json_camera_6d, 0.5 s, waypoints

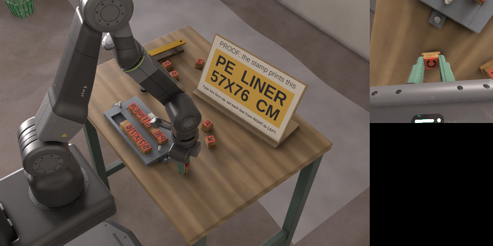R -2 124 1330, 0 66 75, 38 -70 61, 26. Base. Camera 1114, 0 -66 -75
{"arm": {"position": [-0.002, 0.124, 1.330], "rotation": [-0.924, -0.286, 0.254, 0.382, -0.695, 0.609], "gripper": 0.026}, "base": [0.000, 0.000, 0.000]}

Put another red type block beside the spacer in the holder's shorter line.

{"arm": {"position": [-0.054, 0.057, 1.327], "rotation": [-0.860, -0.370, 0.351, 0.509, -0.666, 0.545], "gripper": 0.013}, "base": [0.000, 0.000, 0.000]}
